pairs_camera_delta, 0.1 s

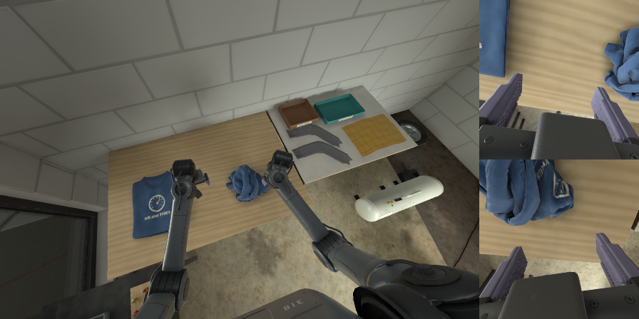R 166 90 832, 0 42 91, 82 -52 24, 94. L -203 124 792, 0 43 90, 95 -29 13, 94. Base. Head -18 65. Camera 1017, 0 -43 -90

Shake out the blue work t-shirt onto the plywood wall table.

R: position x=-4 y=+28 z=+0 rotation rx=+0.0 ry=-1.3 rz=-2.7
